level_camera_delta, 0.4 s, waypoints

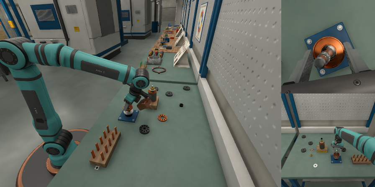R -93 473 626, -39 90 18, 43 0 90, 57. Camera 555, -2 52 85, 100 3 0

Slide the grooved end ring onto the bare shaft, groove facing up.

R500524500500500500494
